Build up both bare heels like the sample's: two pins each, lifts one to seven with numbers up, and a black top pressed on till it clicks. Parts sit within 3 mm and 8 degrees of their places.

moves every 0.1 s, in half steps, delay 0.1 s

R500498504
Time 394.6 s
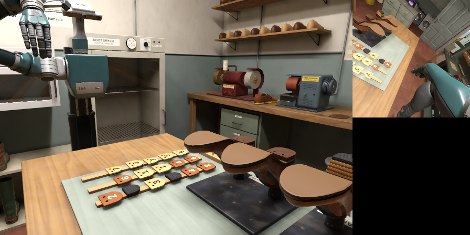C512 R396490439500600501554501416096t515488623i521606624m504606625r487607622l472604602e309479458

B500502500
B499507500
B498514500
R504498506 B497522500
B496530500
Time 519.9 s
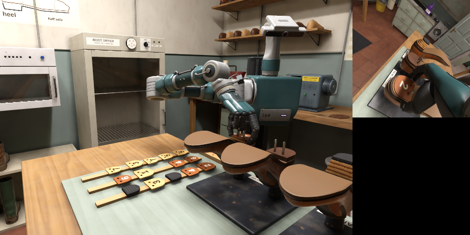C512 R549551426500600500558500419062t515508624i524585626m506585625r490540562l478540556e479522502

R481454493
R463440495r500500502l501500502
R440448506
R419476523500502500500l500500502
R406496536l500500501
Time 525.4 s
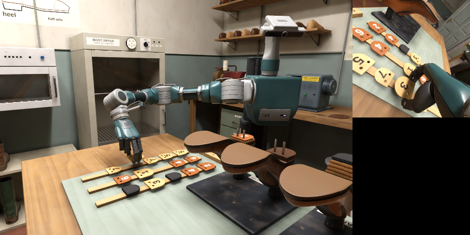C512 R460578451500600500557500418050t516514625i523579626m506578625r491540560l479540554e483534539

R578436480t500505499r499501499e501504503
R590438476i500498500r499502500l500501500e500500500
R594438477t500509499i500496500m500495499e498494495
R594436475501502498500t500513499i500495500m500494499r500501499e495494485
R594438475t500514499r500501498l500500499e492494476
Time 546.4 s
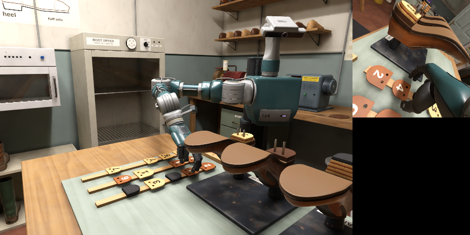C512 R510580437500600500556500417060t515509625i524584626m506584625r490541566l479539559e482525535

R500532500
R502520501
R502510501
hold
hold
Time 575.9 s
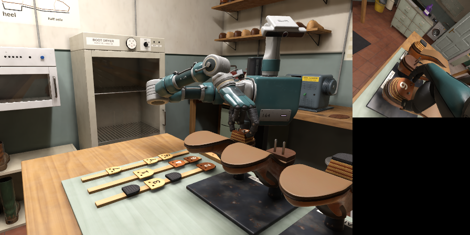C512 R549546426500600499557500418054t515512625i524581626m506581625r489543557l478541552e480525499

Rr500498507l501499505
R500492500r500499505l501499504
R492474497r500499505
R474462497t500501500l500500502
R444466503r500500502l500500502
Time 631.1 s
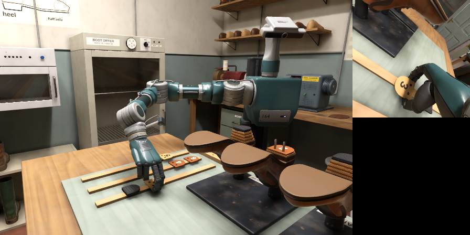C512 R480586417500600500557500418049t515514624i524579625m507579625r490540561l479540555e479526514

R505452504t501510499i500495500m500495499l500501498
R512434509t501509499m500496499r500501498l500501498
R522420515t501508499i499496499m500497499l500501498
R535412521t501507500r500501499
R543406527t501506500i499497500m500497500r499502500
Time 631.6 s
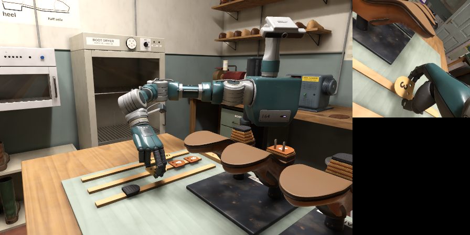C512 R482573418500600500557500418050t515514624i524579625m506579625r490541558l478541552e479525516

R549404529t500509500i500495500m500496500
R555406525t500511499i500494500r499501499
R563412519m500495499r500501499
R575424504t501510499i499495499
R589440490t501508499i499496499m500496499
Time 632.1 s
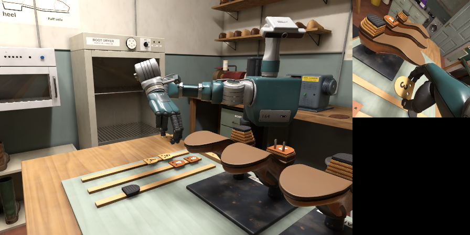C512 R495549424499600500557500418050t515514625i524578626m506579626r490542557l478541552e479523519

R599460475t501507499m500497499
R601478463i500497500r500500501l500500501
R601492456t500508499i500496500
R601498456t500510499i500495500m500496499
R601500456t500511499i500494499m500495499r500500499l500500499
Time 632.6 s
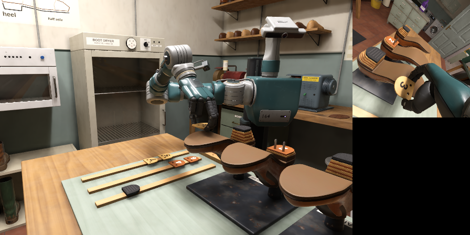C512 R520540416499600500557500418050t515514624i524579625m506579625r490543558l478541552e479526503

R600498456
R597498457t501510499r500500498l500501499
R589500460t501509499m500496499
R574500468501502498500i499496500
R556498476
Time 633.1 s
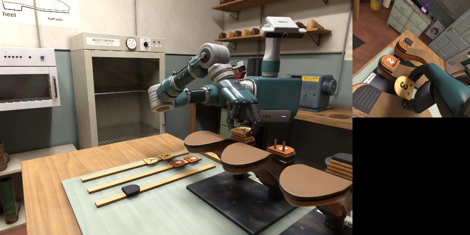C512 R545540404499600500557500417050t515514624i524578625m507579625r490543556l478542551e486529479

R537498486
hold
hold
hold
hold
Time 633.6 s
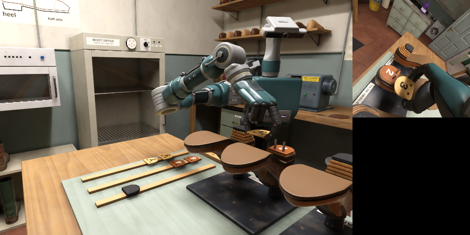C512 R553540400500600500556500417050t515514624i523579625m507579625r490543556l478542551e489529472

R517500500
R534502500500498500500
R549504499500496500500
R556506499
R553506500498498499500
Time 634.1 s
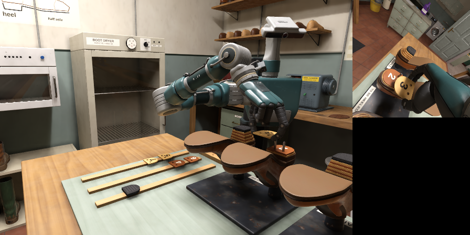C512 R558540400500600500557500418050t515514624i523579625m507579625r490543556l478542551e492530468

R542506501498498499500
R527506502
R516506502
R508506503
R504508501
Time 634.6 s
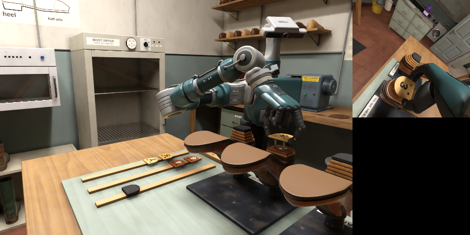C512 R568542399500600500558500418050t515514624i523579625m507579625r490543556l478542551e495531463

R501510503
R501510503
hold
hold
hold
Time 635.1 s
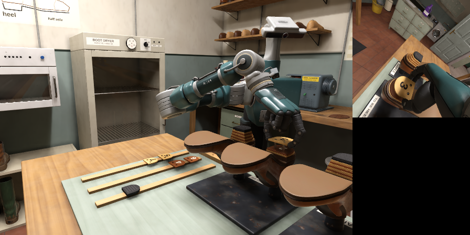C512 R568545399501600500558499418050t515514624i523579625m507579625r490543556l478542551e495532464

R504512501
R503524503500502500500
R501526503
R501518503
R503510503
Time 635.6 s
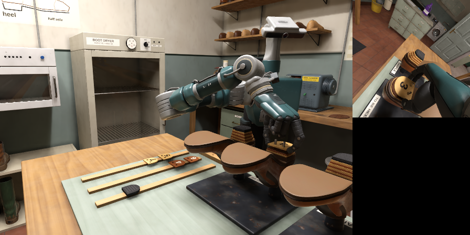C512 R568549399501600500557500418050t515514624i523579625m507579625r490543556l478542551e494533465

hold
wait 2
Rt501505500i500497500m500498500
Rt499500500i500499500m500499500
Rt500499500i500501500m500501500
Rt500499500i500502500m500502500
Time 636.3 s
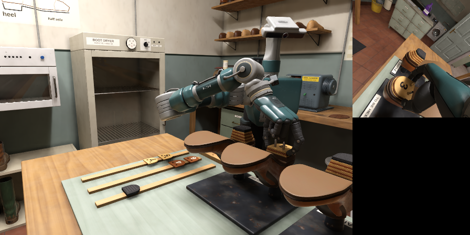C512 R568550399501600500557499418051t515513624i524579626m507579625r490543556l478542551e494534465

Rt500498500i500503500m500503500
Rt500497500i500503500m500503500
Rt500497500i500503500m500503500
Rr500500503l501498502
Rr500499504l500499503
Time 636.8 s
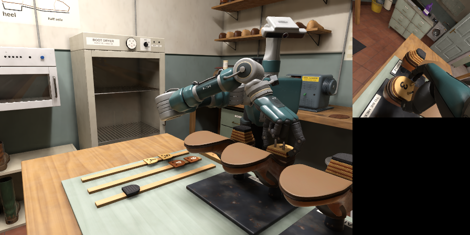C512 R568550399501600500557499418059t515509624i524583625m507583625r490543556l478542551e494534465

Rr500498507l500499504
R498490499r500499504l500499503
R491472495r500501503l501498504
R480456497r500500502
R465446508r500500502l501499503
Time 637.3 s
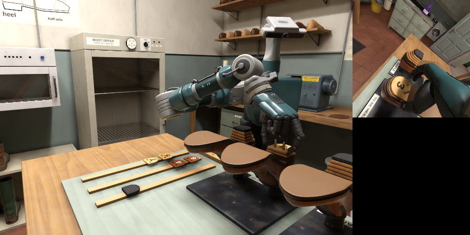C512 R566546399501600500557499418060t515509624i524584625m507584625r490542563l478539557e494533465

R447454527
R432476552r500499501
R425496570r500499501e449492598
R424502574r500499501l500501501e453488610
R425500575
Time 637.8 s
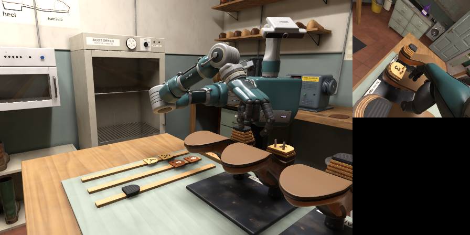C512 R549540410501600500557499418060t515509624i524584625m507584625r490540565l479538559e486529478

R426500573
R426502573
R424502572501500503500
R424508572
R425518570
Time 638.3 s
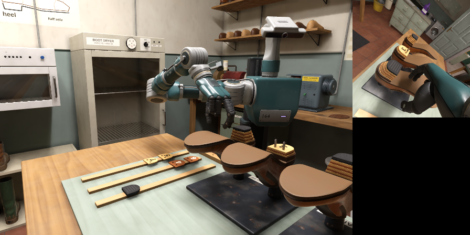C512 R529540429500600500557500418060t515509624i524584625m507584625r490540566l479539560e479525510

R427532565e518474624
R429546559500502500500e525484612
R434560552
R440572546
R445580539501500503500
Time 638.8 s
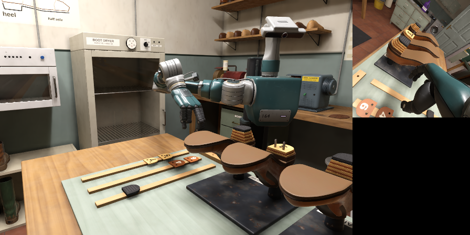C512 R510552445501600500557499418060t515509624i524584625m507584625r490540566l479539560e484519541

R448584536
R457584529
R471580521
R483570513
R493556506
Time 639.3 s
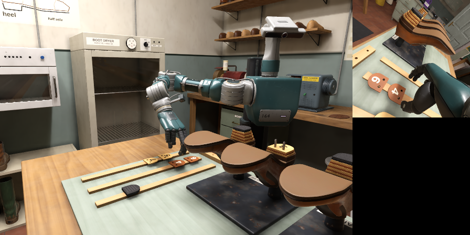C512 R499574453500600500557500418060t515509624i524584625m507584625r490540566l479539560e488517551

R500536500
hold
hold
hold
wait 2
R503500499
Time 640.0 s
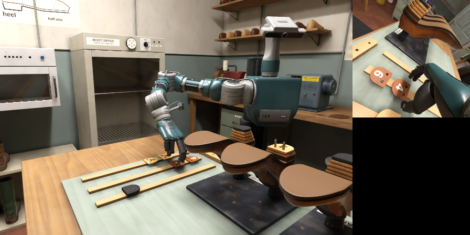C512 R498580453500600500557500418060t515509624i524584625m507584625r490540566l479539560e488517551

hold
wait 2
R503516499
R504530500
R504530500
R502520501
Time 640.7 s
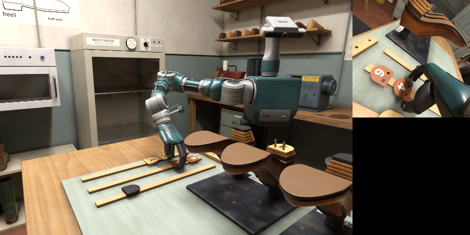C512 R498584453500600500557500418060t515509624i524584625m507584625r490540566l479539560e488517550

R502510501
hold
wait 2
Rt500505500i500495500m500495500
hold
Rt500505500i500495500m500495500
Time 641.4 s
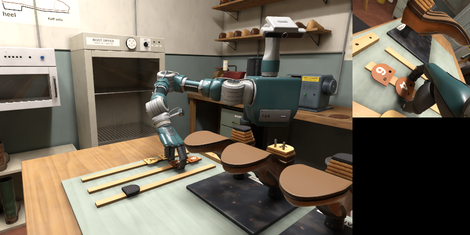C512 R498586453500600500557500418058t515510624i524583626m507583625r490540566l479539560e487517550

Rt500501500i500499500m499500500
Rt500505500i500497500m499498500l500500499
Rt501511499i500495499m500495499r500500497l500500497
Rt501515498i499493499m500493499l501500497
Rr500500497
Rt501515498i499492499m500492499r500500497l501501498
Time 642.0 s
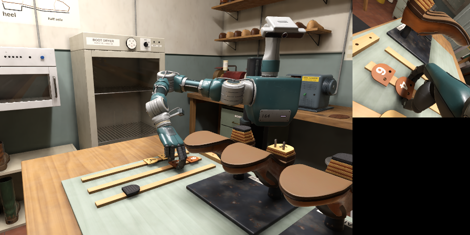C512 R498586453500600500557500418048t515515624i524578625m506578625r490540563l479539557e488517550

Rt501513498l501500498
R502490501r500500497l500500498e501506503
R502476501t500511499i500493500m500494499r500500497l500500498e502506505
R505458498t500510499i500495500m500495499l500500498e502504505
R508440495t500509499m500496499r500501498l500501498
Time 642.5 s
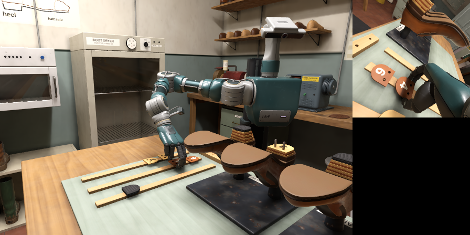C512 R498584453500600500557500418047t515515624i523577625m507578625r490540560l479540554e488518550

R519426488t500507499i500496499l500501498
R532416478t500506499i500497499m499497499r499502499l500501499
R541412470t500505500i500498500m499498500r499502500
R544410467t500507500r500501501l500500501
R547412464t501511499i499496500m500496499
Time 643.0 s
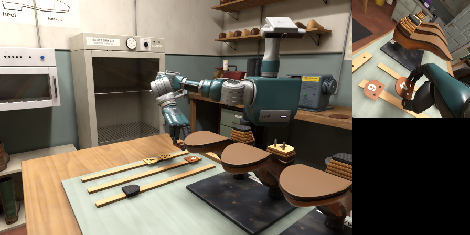C512 R504564449499600500557500418049t515514624i524577625m506578625r490542557l478541552e487517548

R551416459i499495499r500501499l500501500
R556426452t501509499l500501499
R563438444t500507499i500496499
R569454436m500496499
R572470431t500508499
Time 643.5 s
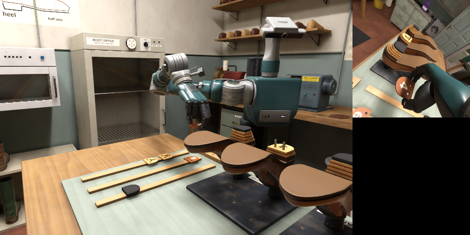C512 R517544437499600500556501417048t515515624i523578625m506578625r490543557l478542552e480520529

R576484428t500510499i500495500m500495499
R576492426t501512499r500500499
R576498426e515522384
R575500425498500499500t501511499l500500499e522512395
R571500430t500509499
